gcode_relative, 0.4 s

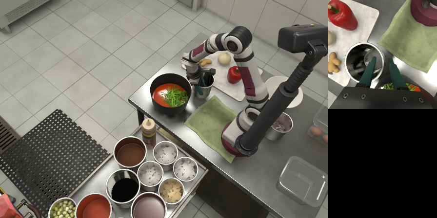R 279 -66 85, -25 -27 -93, -39 91 -16, 36. Camera -35 636 1156, 31 -40 -86, -76 -65 3

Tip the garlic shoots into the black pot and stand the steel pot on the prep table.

G91 G1 X6.3 Y6.8 Z46.1
